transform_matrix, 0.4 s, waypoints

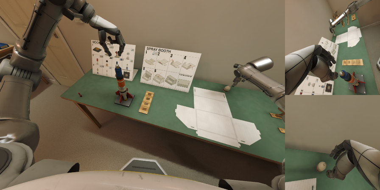R 742 -655 93, -1 0 -100, 74 -67 0, 47, tips 13 19 134, 26 82 136, 7 82 135, -11 43 71. L 577 183 372, 0 0 -100, -34 94 0, 29, tips 15 -28 134, 26 -73 136, 7 -73 136, -11 -43 71. Base. Camera 133 6 590, 65 6 -76, 9 -100 0
right matrix: 0.674 0.738 -0.007 0.742 0.738 -0.674 -0.003 -0.655 -0.007 -0.003 -1.000 0.093; gripper: 0.047; thumb: 0.013 0.019 0.134; index: 0.026 0.082 0.136; middle: 0.007 0.082 0.135; ring: -0.011 0.043 0.071
left matrix: -0.940 -0.341 0.000 0.577 -0.341 0.940 -0.004 0.183 0.001 -0.004 -1.000 0.372; gripper: 0.029; thumb: 0.015 -0.028 0.134; index: 0.026 -0.073 0.136; middle: 0.007 -0.073 0.136; ring: -0.011 -0.043 0.071
base: 0.000 0.000 0.000

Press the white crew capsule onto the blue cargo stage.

right matrix: 0.674 0.738 -0.006 0.749 0.738 -0.674 -0.004 -0.649 -0.007 -0.002 -1.000 0.077; gripper: 0.048; thumb: 0.013 0.018 0.134
left thumb: 0.015 -0.028 0.135; index: 0.026 -0.074 0.136; ring: -0.011 -0.044 0.070
